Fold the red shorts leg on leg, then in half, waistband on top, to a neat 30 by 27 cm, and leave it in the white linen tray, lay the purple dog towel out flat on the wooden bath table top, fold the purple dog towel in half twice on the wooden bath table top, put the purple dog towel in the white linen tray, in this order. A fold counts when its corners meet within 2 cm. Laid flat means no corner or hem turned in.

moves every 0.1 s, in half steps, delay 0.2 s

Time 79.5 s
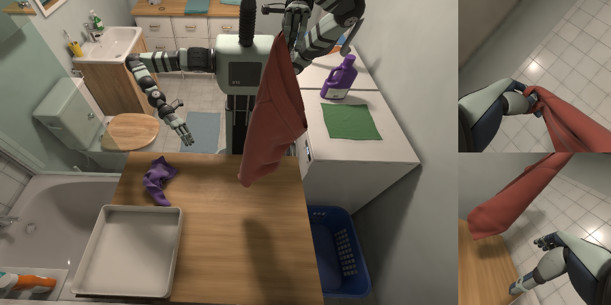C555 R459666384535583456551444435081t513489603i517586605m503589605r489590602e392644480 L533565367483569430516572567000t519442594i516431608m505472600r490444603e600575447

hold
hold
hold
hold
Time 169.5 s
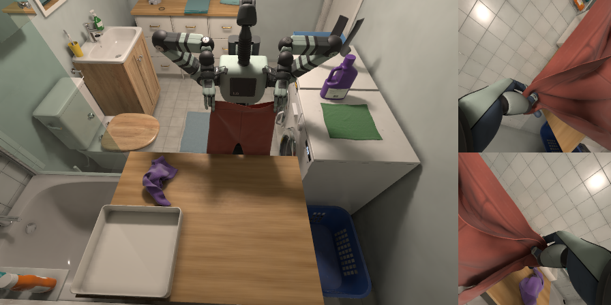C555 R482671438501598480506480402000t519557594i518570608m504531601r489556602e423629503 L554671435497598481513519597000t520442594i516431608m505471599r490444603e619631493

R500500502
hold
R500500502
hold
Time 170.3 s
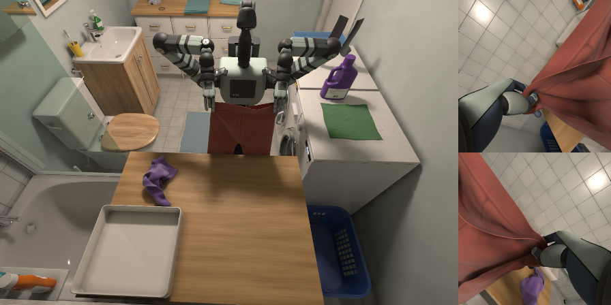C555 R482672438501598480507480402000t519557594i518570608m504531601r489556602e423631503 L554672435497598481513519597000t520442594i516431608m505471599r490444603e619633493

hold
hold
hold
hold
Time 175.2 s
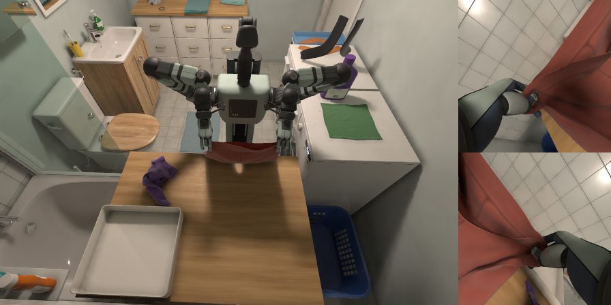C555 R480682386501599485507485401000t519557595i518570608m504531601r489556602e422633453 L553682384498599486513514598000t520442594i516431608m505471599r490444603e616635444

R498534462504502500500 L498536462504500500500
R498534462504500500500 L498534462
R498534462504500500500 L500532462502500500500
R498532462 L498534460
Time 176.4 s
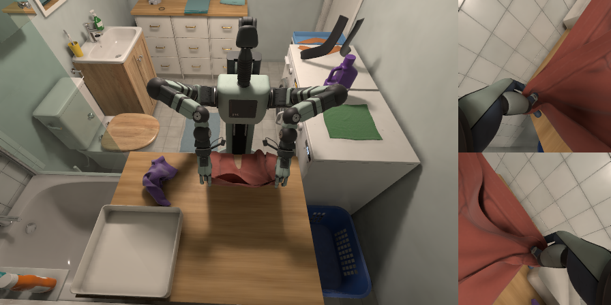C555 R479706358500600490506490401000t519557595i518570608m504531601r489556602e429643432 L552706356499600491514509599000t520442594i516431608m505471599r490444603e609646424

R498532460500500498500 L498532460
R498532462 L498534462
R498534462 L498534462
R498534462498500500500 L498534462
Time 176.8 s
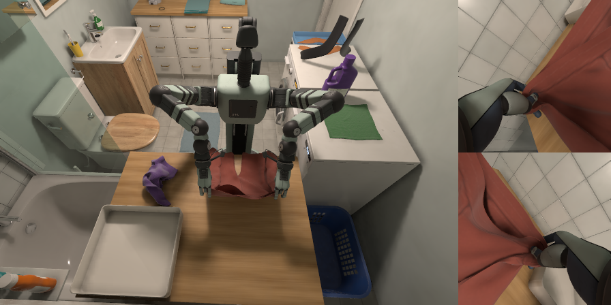C555 R479713350501600490506490401000t519557595i518570608m504531601r489556602e430647427 L552713348499600490514510599000t520442594i516431608m505471599r490444603e607649420

R498534464 L498534462498500500500
R498536464496500500500 L498534464496500500500
R498536464 L498536464
R498536464496500500500 L498536464496500502500
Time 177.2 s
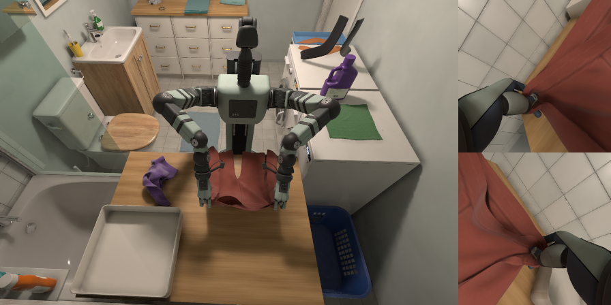C555 R478722340500599489506489401000t519557595i518570608m504531601r489556602e434653420 L551722338499599489514511598000t520442594i516431608m505471599r490444603e602655414

R498538464 L498536464
R501538466496500498500 L499538466e483538477
R499536466 L499538466496498500500
R499532470 L499534470
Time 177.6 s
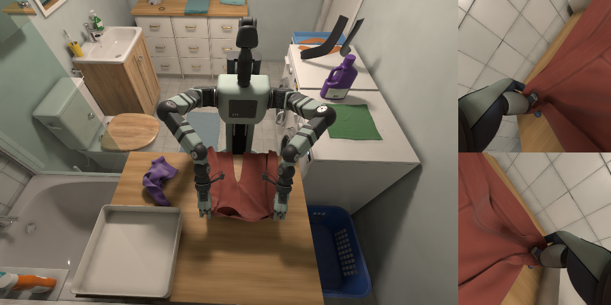C555 R478731332501599487506487401000t519557595i518570608m504531601r489556602e438659415 L551730329498599488514512598000t520442594i516431608m505471599r490444603e599662409

R499528476498500500500 L499528476
R499520484496500500500 L499520482498500500500
R500512490 L499512488
R500506496
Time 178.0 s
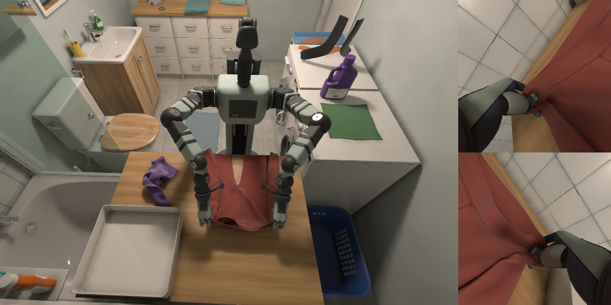C555 R478737325501599485507485401000t519557595i518570608m504531601r489556602e441665411 L551737323498599486513514598000t520442594i516431608m505471599r490444603e595667406

hold
hold
hold
hold
hold
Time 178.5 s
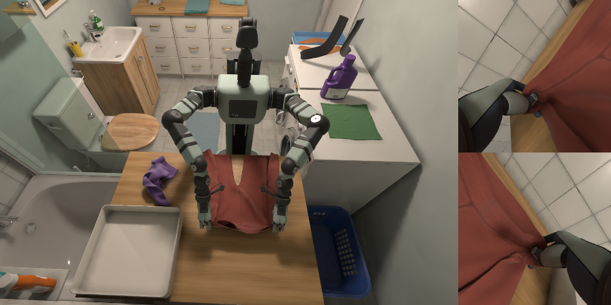C555 R478738325501599485507485401000t519557595i518570608m504531601r489556602e441666411 L551738322498599486513514598000t520442594i516431608m505471599r490444603e595667406

R498498500
hold
R498498502
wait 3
R500508502502500500500 L500510500502500500500
R500518500506500500500 L500520498504500500500
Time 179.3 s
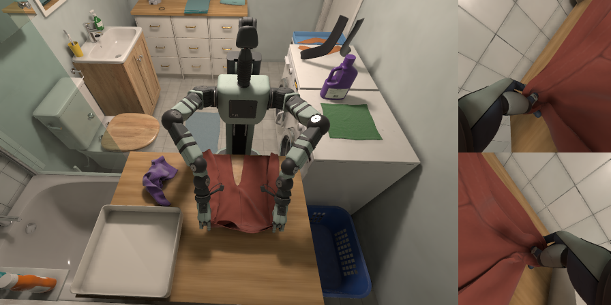C555 R478738324501599485507485401000t519557595i518570608m504531601r489556602e441666411 L551738322498599486513514598000t520442594i516431608m505471599r490444603e595667406

R500524498508500500500 L500524498506500500500
R500522498506500500500 L500522500506500500500
R500512500 L500512500
hold
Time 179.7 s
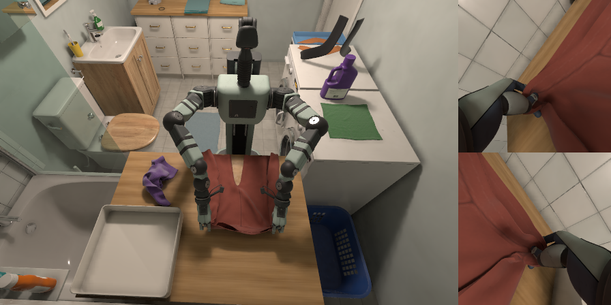C555 R478742324501599489507489401000t519557595i518570608m504531601r489556602e443668409 L551742321499599489513511599000t520442594i516431608m505471599r490444603e593670404

hold
hold
Rt499514488m501495497 L500500502t499488489m500502499
Rt497499501i499494500m499509503r500508502 Lt496503502i501506501m499488506r500492501
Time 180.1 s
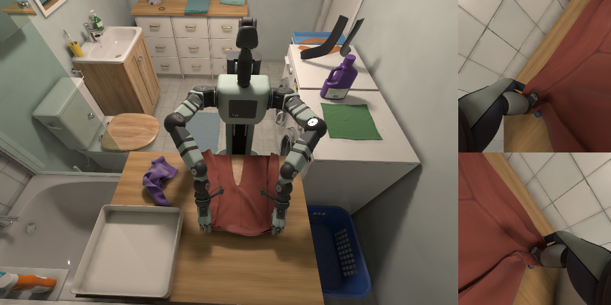C555 R478743324501599490507490401000t519557595i518570608m504531601r489556602e443669409 L551743321499599490513510599000t520442594i516431608m505471599r490444603e593670404

Rt494462513i500509500m498537508r500520502 Lt493540514i501491500m498460510r500483502
Rt495442511i500518497m498552505r500530500 Lt493565510i501482497m499446507r500468500
Rt495435504i501520496m501550500r501520500 Lt494564504i501480495m500449499
Rt498445491i500512497r501516498 Lt498546494i501487496m501470495r500483497
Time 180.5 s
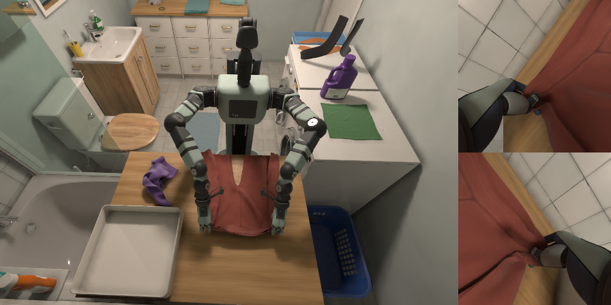C555 R478743324501599490507490401000t518552598i517570608m503541605r489564604e443669409 L551744321499599490513510599000t518448598i517430608m504459605r489437604e593671404

Rt499461486m501512497 Lt499518495m500488496
Rt499475488 Lt500504499i500497499m500498499
hold
Rt499495497
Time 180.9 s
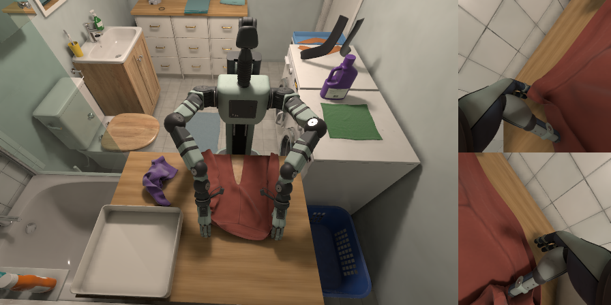C555 R478743324501599490507490401081t513478598i518589604m504590605r490589603e443669409 L551744321499599490513510599080t513513602i518414605m503410605r489410602e593671404

Rt499499499
Rt499502501
Rt499504502
Rt500507504 L500496502
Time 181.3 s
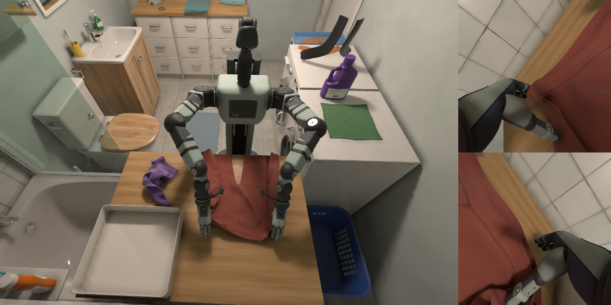C555 R478743324501599490507490401081t512475597i518589604m503590605r490590602e443669409 L551744321499599490513510599080t513511603i517412605m503410605r489410602e593671404

R500488502t500508504e502506496 L500488502
R500476500t501508504 L500476500
R496464498t501508503 L502464500
R494452500 L504452500
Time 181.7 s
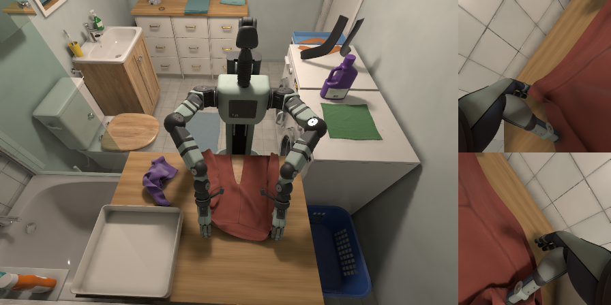C555 R478742323501599490507490401081t512482600i518589604m503590605r490590602e443668409 L551742321499599490513510599080t513511603i517412605m503410605r489410602e593669404

R492442502 L508444502
R490440504 L510440506
R486440511 L517440511
R483442517 L521442515
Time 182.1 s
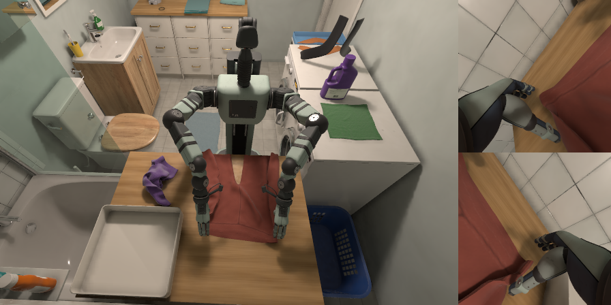C555 R476731323501599490507490401081t513489603i518589604m503590605r490590602e442662412 L552732321499599490513510599080t513511603i517412605m503410605r489410602e593663406

R475444525 L525444523e525478519
R471446533 L531446531
R472454535 L531454533
R473462533 L529462533
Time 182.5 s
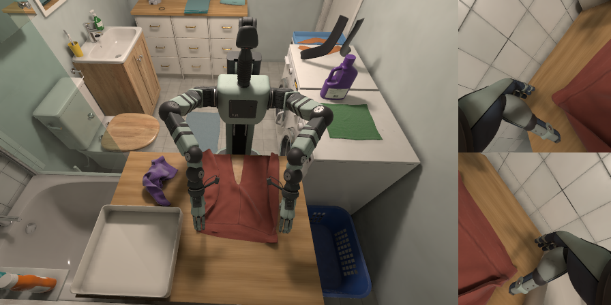C555 R472719327501599490507490401081t513489603i518589604m503590605r490590602e437655418 L557719324499599490513510599080t513511603i517412605m503410605r489410602e600657412

R477472529 L523472527
R485482521 L517482519
R490490510 L508492510
L502496504
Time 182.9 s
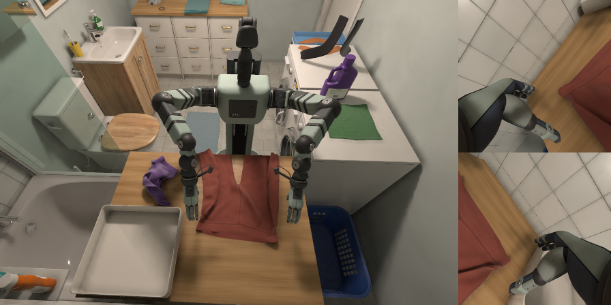C555 R466711334501599489507489401081t513489603i517589604m503590605r490590602e431651423 L563712330499599490513510599080t513511603i517412605m503410605r489410602e606653417

hold
hold
hold
hold
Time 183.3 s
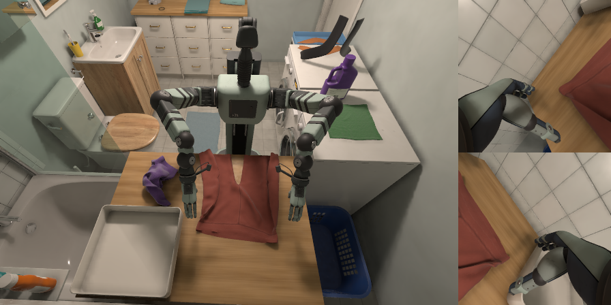C555 R465711334501599490507490401081t513489603i517589604m503590605r490590602e431651424 L563711331499599490513510599080t513511603i517412605m503410605r489410602e606653417

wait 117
R505500512e498506496 L499498512
R509500524e494504500 L497500522
R512500536502500500500e492498506 L494500536502502500500
R516500543 L490500546
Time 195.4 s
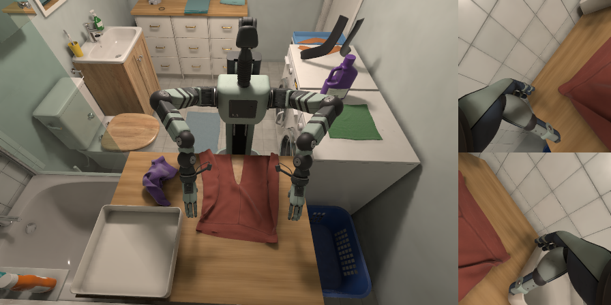C555 R466711336501599490507490401081t513489603i517589604m503590605r490590602e430651424 L563711333499599490513510599080t513511603i517412605m503410605r489410602e607653418

R520502551502498500500 L486502555502500500500
R523508559502498502500 L487508559
R523510559502498502500 L487510559502500498500
R523512559502498500500 L487512561
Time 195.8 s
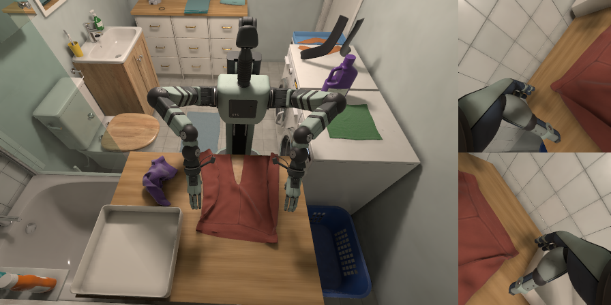C555 R471712347500600492508492401081t513489603i517589604m503590605r490590602e427649428 L560712344499600492514509599080t513511603i517412605m503410605r489410602e611651422

R521512557504498500500 L487512559502500500500e512502507
R521514557 L489514559504500500500
R521516557 L490518556
R521516557502498500500 L490516554502500500500
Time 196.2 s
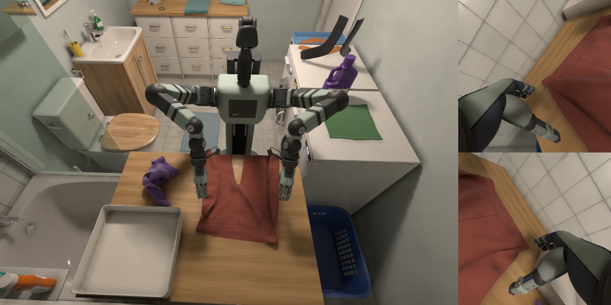C555 R475716360500600494509494401081t513489603i517589604m503590605r490590602e425647431 L557716357499600494514506599080t513511603i517412605m503410605r489410602e613650424

R519518557504498500500e496502502 L490518556504500500500
R519518559504498500500 L491518558
R521522561 L491522560504500500500
R523524563504498500500 L491526562
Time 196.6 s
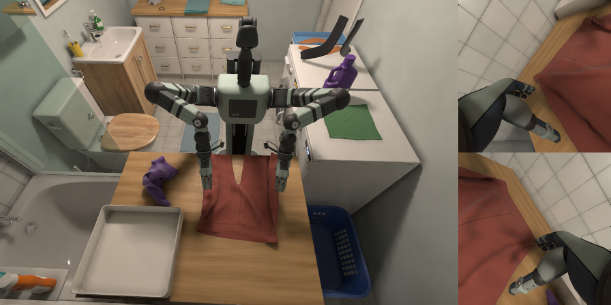C555 R480720372500600496510496401081t513489603i517589604m503590605r490590602e424647432 L555720369499600496514504599080t513511603i517412605m503410605r489410602e614649426

R521528563 L493530560
R519532557504500500500 L494532554504500498500
R516536547504498500500 L494534546e489508484
R512538538 L496538536504500500500e491514480
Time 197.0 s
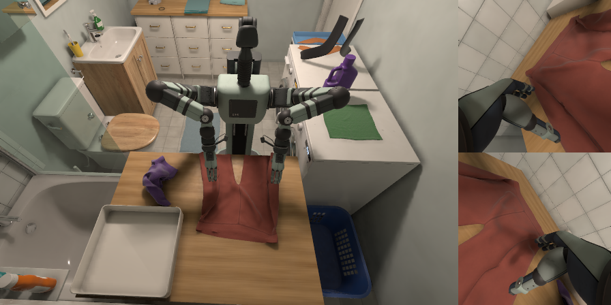C555 R484726386501600498511498401081t513489603i517589604m503590605r490590602e427645431 L553726382500600498513502599080t513511603i517412605m503410605r489410602e613648426

R507542528502500502500 L497544524
R503546518502500502500e513526467 L499548516
R500548510e505536468 L498550510
R498548506e507532472 L498546506
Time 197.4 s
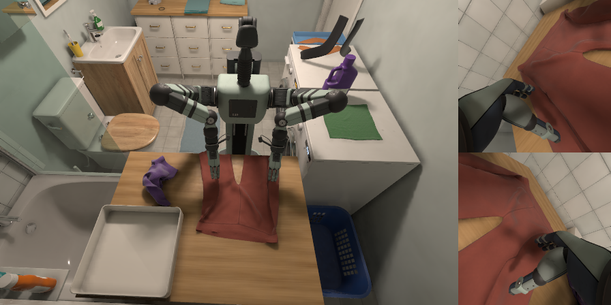C555 R486736392500600500511500401081t513489603i517589604m503590605r490590602e432647426 L553736388500600500513500599080t513511603i517412605m503410605r489410602e610652421

R500538504 L500536504
R500526504 L500526504
R500512504 L500512504
L500504502
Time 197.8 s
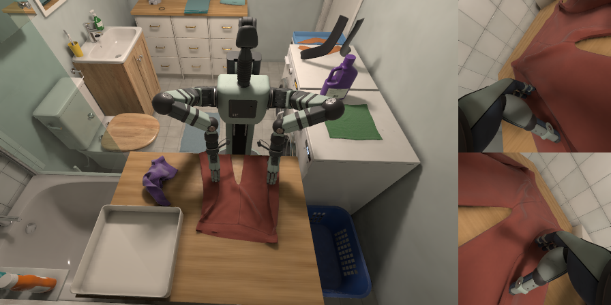C555 R486745392500600500511500401081t513489603i517589604m503590605r490590602e433653421 L553745389500600500513500599080t513511603i517412605m503410605r489410602e609657417

hold
hold
hold
hold
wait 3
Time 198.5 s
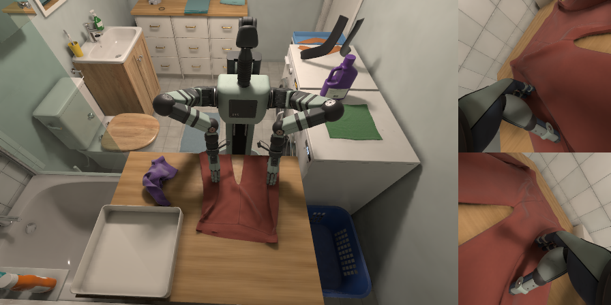C555 R486745392500600500511500401081t513489603i517589604m503590605r490590602e434653421 L553745389500600500513500599080t513511603i517412605m503410605r489410602e609657416

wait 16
R500504502 L500504502
R500510502 L500508502
R496508502 L502506502
R492502502 L506502502
R488500503 L510500504
R484500503 L512500503
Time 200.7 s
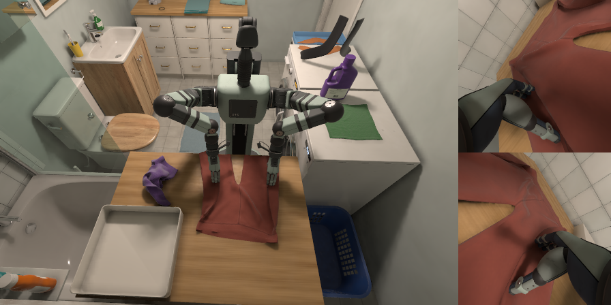C555 R485747392500600500511500401081t513489603i517589604m503590605r490590602e433654420 L553746389500600500513500599080t513511603i517412604m503410605r489410602e609658416

R478498503 L516500501
R472498503m500499500 L518498499
R468500505 L520498501
R464500506 L524500501
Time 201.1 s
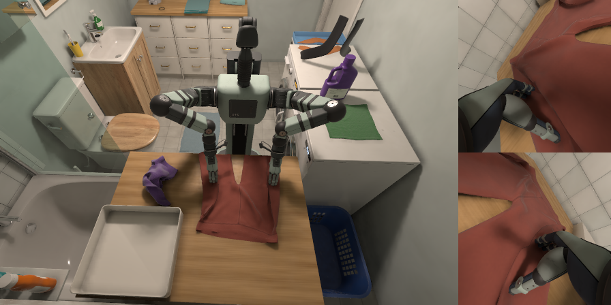C555 R481747392499600500511500401081t513489603i517589604m503590605r490590602e426656424 L557747389500600500513500599080t513511603i517412604m503410605r489410602e614660419

R464498504 L524500501
R466498503 L522498501
R472500503 L518498501
R480500503 L514498501
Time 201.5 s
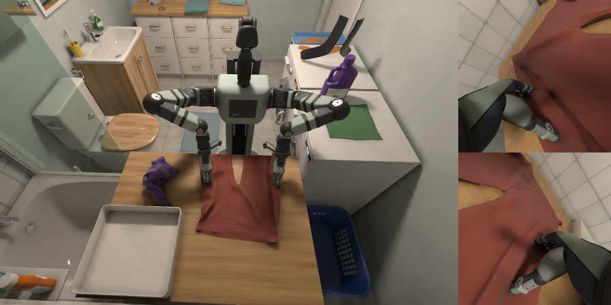C555 R473746393500600500511500401081t513489603i517589604m503590605r490590602e416659431 L561747388500600500513500599080t513511603i517412604m503410605r489410602e621662423

hold
R498500502
L500500500
hold
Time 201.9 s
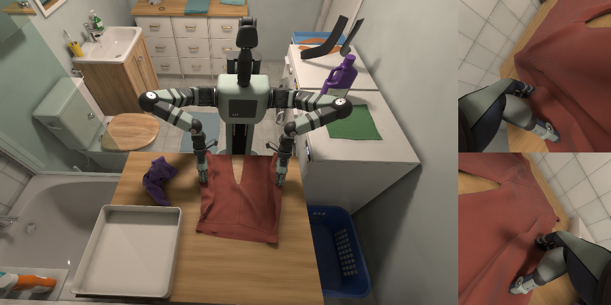C555 R470747393500600500511500401081t513489603i517589604m503590605r490590602e413661433 L564747388500600500513500599080t513511603i517412604m503410605r489410602e623663425

R500498502
hold
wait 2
Rm500500501
hold
